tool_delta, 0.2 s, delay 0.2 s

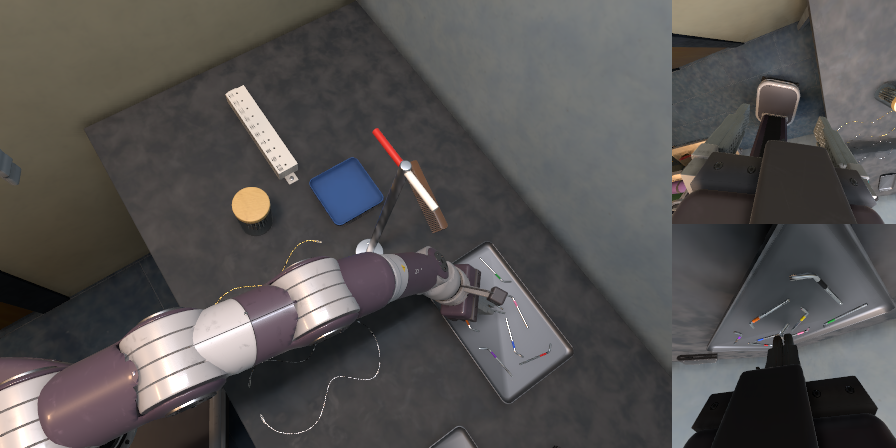R 336 879 153, 69 70 -14, 20 0 98, 3. L -503 634 298, 0 100 0, 100 0 8, 94. Base. Camera 922, 5 94 34, 100 -5 0

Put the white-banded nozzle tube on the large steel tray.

R504502503500500500501 L500501500 B500500500
